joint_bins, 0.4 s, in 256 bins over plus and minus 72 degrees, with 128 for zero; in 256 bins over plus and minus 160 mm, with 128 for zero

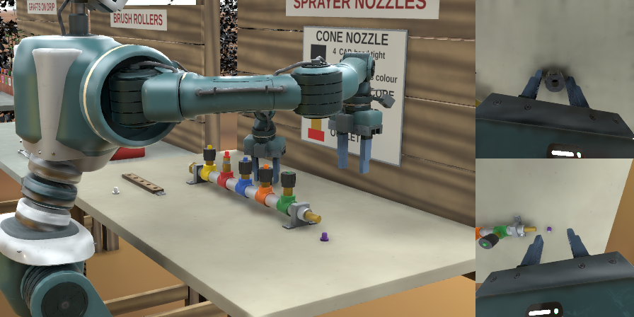R joints 94 41 -90 81 -88 92 -149, 542 -240 169, 1 1 -100, 15 -99 0, 48. L joints 87 18 -117 37 -78 65 56, 659 262 21, 14 10 -99, 59 -81 0, 48. Torso joints 389. Base. Camera -441 -1351 499, 52 83 -21, 85 -53 0

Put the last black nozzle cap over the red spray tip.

128 126 128 129 128 128 127 111 128 128 128 128 128 128 128 18 128 128 128 128
